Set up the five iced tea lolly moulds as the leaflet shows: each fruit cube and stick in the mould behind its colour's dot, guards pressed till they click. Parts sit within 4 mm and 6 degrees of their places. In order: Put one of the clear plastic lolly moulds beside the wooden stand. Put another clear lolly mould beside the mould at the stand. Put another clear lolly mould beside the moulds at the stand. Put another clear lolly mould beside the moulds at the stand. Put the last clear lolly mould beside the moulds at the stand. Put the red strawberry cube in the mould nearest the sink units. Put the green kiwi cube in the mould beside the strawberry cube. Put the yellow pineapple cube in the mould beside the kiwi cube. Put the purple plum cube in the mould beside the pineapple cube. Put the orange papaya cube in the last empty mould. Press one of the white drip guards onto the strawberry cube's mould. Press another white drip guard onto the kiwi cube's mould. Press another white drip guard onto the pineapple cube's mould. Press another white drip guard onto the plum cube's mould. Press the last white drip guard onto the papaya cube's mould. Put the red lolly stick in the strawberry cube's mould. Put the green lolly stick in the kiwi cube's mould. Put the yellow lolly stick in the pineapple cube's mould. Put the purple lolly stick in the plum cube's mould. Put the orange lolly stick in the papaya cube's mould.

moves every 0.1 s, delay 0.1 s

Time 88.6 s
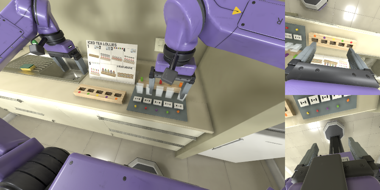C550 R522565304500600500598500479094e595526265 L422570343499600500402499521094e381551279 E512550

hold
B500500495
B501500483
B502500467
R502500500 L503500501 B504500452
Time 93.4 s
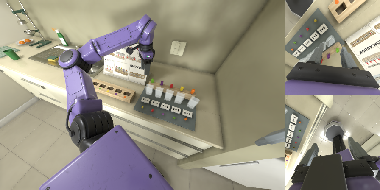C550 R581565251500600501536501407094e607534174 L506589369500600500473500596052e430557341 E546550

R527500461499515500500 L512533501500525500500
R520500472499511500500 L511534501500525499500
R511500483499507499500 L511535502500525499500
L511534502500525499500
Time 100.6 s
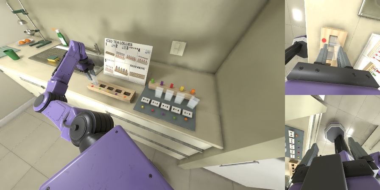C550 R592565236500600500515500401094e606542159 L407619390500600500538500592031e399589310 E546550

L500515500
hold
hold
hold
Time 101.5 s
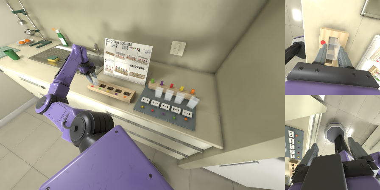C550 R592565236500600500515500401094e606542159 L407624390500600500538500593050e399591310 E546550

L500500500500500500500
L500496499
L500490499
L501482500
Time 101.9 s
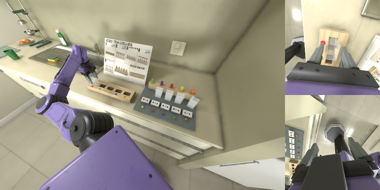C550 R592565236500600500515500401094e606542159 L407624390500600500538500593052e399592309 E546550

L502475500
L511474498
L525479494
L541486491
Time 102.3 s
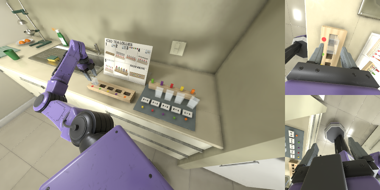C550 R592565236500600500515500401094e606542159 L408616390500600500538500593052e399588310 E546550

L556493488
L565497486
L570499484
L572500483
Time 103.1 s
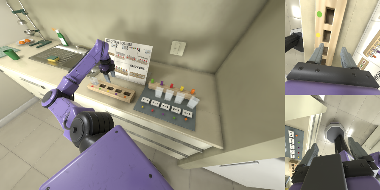C550 R592565236500600500515500401094e606542159 L445614382499600501538500593052e403590316 E546550

L573500484
L573500484e521482530
L573500484
L573500483
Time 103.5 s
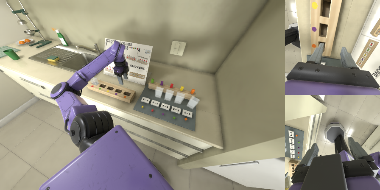C550 R592565236500600500515500401094e606542159 L471614376499600500538500593052e409588325 E546550

L573500483
L573499484
L572499484
L573499484
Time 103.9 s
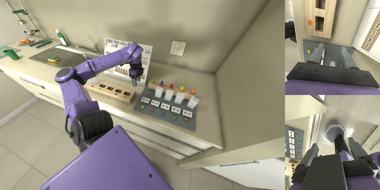C550 R592565236500600500515500401094e606542159 L494614371498600501538500592052e417574335 E546550

L573500483
L572501483
L569501484
L559501486
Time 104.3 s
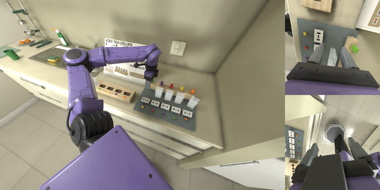C550 R592565236500600500515500401094e605542159 L516614366498600500538500593052e434556342 E546550

L545500490
L529500493
L516500497
hold
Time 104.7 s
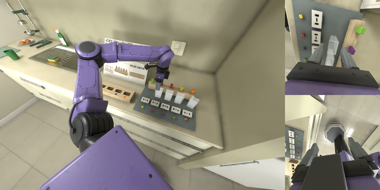C550 R592565236500600500515500401094e605542159 L529614363499600500538500593052e447550345 E546550

hold
hold
hold
L500505500
L499510500
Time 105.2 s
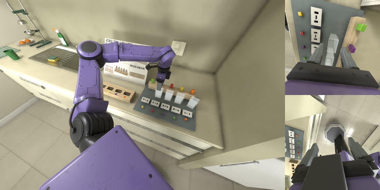C550 R592565236500600500515500401094e605542159 L531614363500600500538500593052e449550345 E546550

L499518500
L500522500
L500522500
L500517500
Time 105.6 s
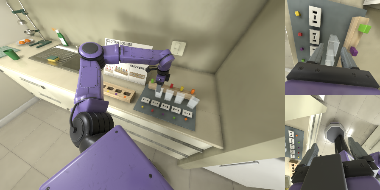C550 R592565236500600500515500401094e606542159 L531620363500600500538500593052e449552346 E546550

L500510500
hold
hold
L500501500500500500475
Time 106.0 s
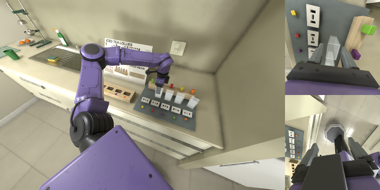C550 R592565236500600500515500401094e606542159 L531623363500600500538500593052e449553346 E546550

L500500500
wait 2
L500499500
L499493500
L497485500
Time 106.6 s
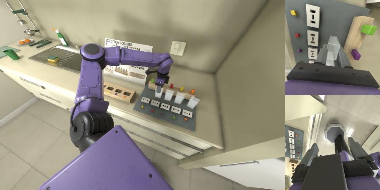C550 R592565236500600500515500401094e606542159 L531623363500600500538500593031e450553346 E546550

L487473502
L475464504
L460465507
L451473509
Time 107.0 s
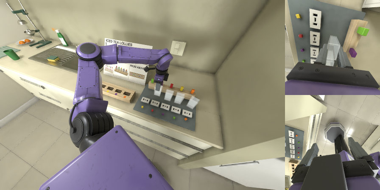C550 R592565236500600500515500401094e605542159 L528618363500600500538500593031e445552345 E546550

L454484508
L464493506
L478498504
hold
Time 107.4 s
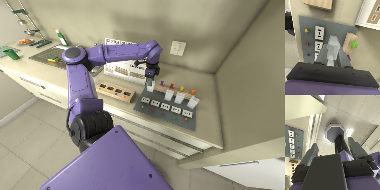C550 R592565236500600500515500401094e606542159 L514610366501600500538499593031e433555341 E546550

hold
hold
hold
hold
hold
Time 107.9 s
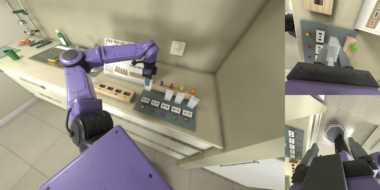C550 R592565236500600500515500401094e606542159 L511610366500600500538500593031e431556341 E546550

hold
L493500501
L484500503
L467500507
L451501510
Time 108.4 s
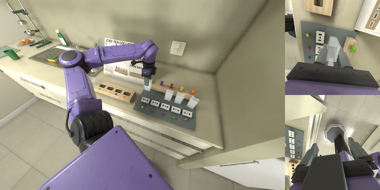C550 R592565236500600500515500401094e605542159 L510610367500600500538500593031e429558340 E546550

L438502511
L430503512e462567476
L426504512e468564472
L424504513499500501500e471552468
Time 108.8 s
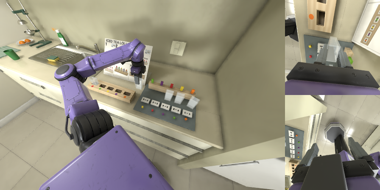C550 R592565236500600500515501401094e606542159 L492610370501600501538499592031e418573335 E546550

L422504514e473537466
L421503514e474524465
L420502514
L420502514
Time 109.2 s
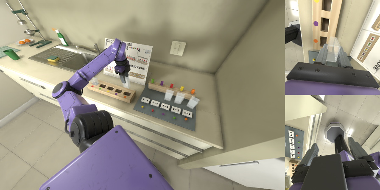C550 R592565236500600500515500401094e606542159 L469611375502600500538499592031e409588325 E546550

L421502514e478498469
L422502514e480494471
L425501514
L430502513
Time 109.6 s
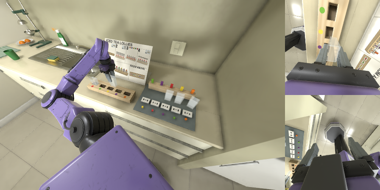C550 R592565236500600500515500401094e606542159 L444612379501600500538500592031e402590314 E546550

L446505510
L463507507
L479506504
hold
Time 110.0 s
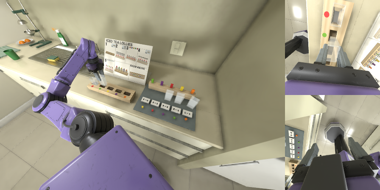C550 R592565236500600500515500401094e606542159 L426613383501600499538500592031e399588309 E546550

hold
hold
hold
L500504500
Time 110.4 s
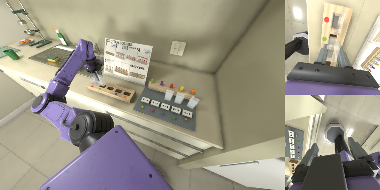C550 R592565236500600500515500401094e606542159 L423614383500600500538500592031e398589309 E546550

L499509500
L499517500
L499524500
L500525500
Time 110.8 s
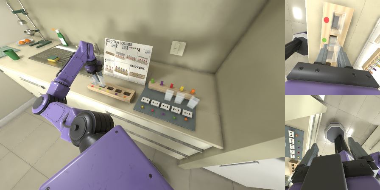C550 R592565236500600500515500401094e606542159 L423617383500600500538500592031e398590308 E546550

L500522500
L501517500
L500512500
L500507500
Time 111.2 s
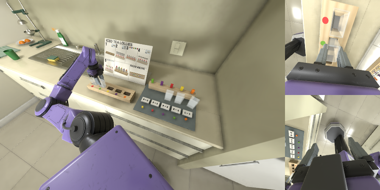C550 R592565236500600500515500401094e606542159 L423624383500600500538500592031e399594307 E546550

hold
hold
hold
L500502500499500499521
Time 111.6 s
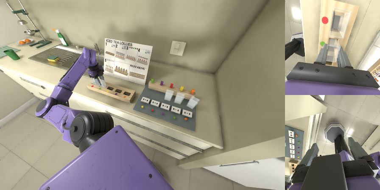C550 R592565236500600501515501401094e605542159 L423625384500600500538500592031e399595307 E546550

hold
hold
L500499500500500500500
hold
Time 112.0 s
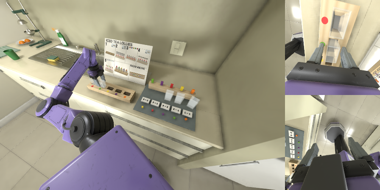C550 R592565236500600500515500401094e606542159 L423626384501600499538500592052e399595307 E546550

L500493500
L500486500
L501476500
L503470499
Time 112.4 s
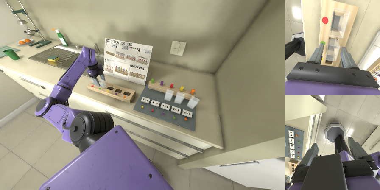C550 R592565236500600500515500401094e606542159 L423623384501600500538500592052e399594307 E546550

L515471496
L529477493
L547486490
L560493487
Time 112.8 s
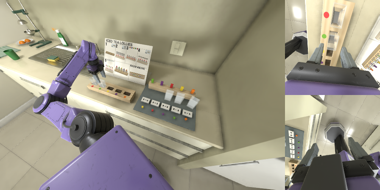C550 R592565236500600500515500401094e606542159 L428615382501600500538500592052e399590309 E546550

L568497485
L571499483
L573500483
L574500483
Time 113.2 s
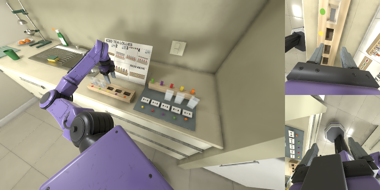C550 R592565236500600500515500401094e606542159 L446614379500600500538500592052e402590314 E546550

L574500483
L574500483
L573500483
L573500483
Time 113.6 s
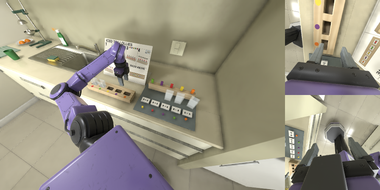C550 R592565236500600500515500401094e606542159 L472614373500600500538500592052e408588324 E546550

L573500483
L573500484500499499500
L573500484
L574500484e550437524
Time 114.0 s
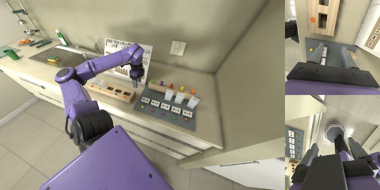C550 R592565236500600500515500401094e606542159 L495614368499600500539500592052e417574335 E546550

L575501483
L576501482500499498500
L576501482
L575501482
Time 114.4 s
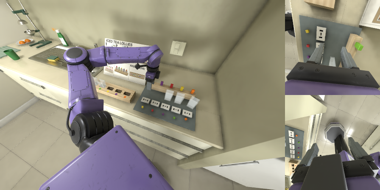C550 R592565236500600500515500401094e606542159 L515614363499600500538500593052e435555342 E546550

L572501483
L566501484
L553501487
L538500491
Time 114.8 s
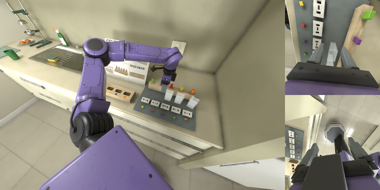C550 R592565236500600500515500401094e605542159 L537614358499600500537500593052e456548345 E546550

L522500495
hold
hold
hold
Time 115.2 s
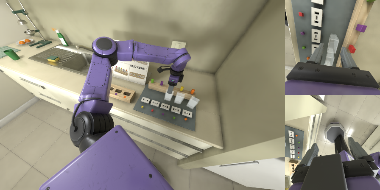C550 R592565236500600500515500401094e605542159 L547614356500600500537500593052e464547345 E546550

hold
hold
L500505500
L500511500500501500500
L500518500
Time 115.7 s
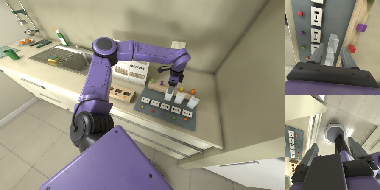C550 R592565236500600500515500401094e606542159 L547615356500600500537500593052e464547345 E546550

L500523500
L500521500
L500517500
hold
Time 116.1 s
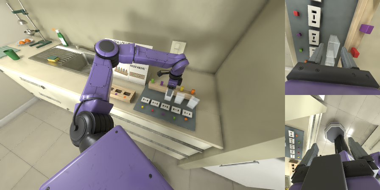C550 R592565236500600500515500401094e606542159 L547622356500600500538500592052e465549346 E546550

L499505500
hold
L500501500500500500475
L500500500
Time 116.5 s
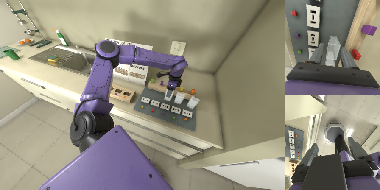C550 R592565236500600500515500401094e606542159 L547623356500600500538500592052e465550347 E546550

hold
hold
L500498500
L499493500
L497485501
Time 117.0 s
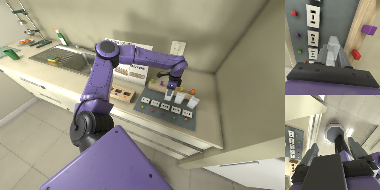C550 R592565236500600500515500401094e606542159 L547623356500600500538500592031e465550347 E546550

L488473502
L476464504
L460465507
L450473509
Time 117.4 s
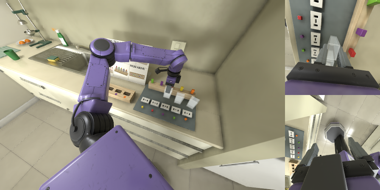C550 R592565236500600500515500401094e605542159 L543615357501600500538500592031e461548346 E546550

L453485508
L463493506
L478498504
hold
